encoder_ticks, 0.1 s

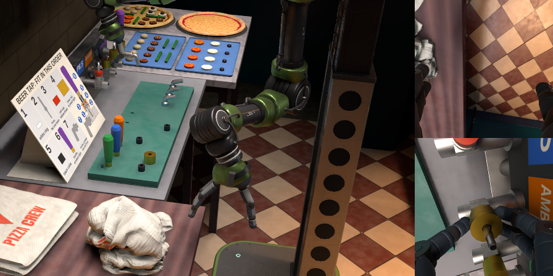R joints 4 51 28 0 -109 1, 696 -268 130, 17 -2 -98, 98 -9 17, 28, tips 0 -23 145, 12 22 146, -12 22 146. L joints 60 -13 115 -36 -110 -66, 183 516 103, 10 17 -98, -100 -1 -10, 126, tips 0 75 145, 12 -74 147, -12 -74 147. Torso joints 749. Base. Camera 107 1697 994, 9 -86 -50, -99 -14 6
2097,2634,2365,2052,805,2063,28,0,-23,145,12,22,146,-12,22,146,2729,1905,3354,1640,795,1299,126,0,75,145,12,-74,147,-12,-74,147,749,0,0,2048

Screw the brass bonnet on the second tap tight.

2115,2607,2417,2241,836,2443,13,0,-8,140,12,11,143,-12,11,143,2730,1905,3354,1640,795,1299,126,0,75,145,12,-74,147,-12,-74,147,749,0,0,2048
